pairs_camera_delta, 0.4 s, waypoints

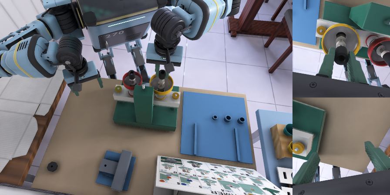R -230 -36 755, 2 50 86, -93 33 -18, 88. L 59 -88 686, 1 51 86, -99 -12 8, 24. Base. Camera 871, -1 -51 -86

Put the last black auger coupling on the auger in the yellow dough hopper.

R: position x=+0 y=+0 z=+0 | L: position x=+1 y=+4 z=+7 rotation rx=+0.0 ry=+0.0 rz=-0.1 grip=-24 | base forward=+0 left=+0 turn_left=+0.0
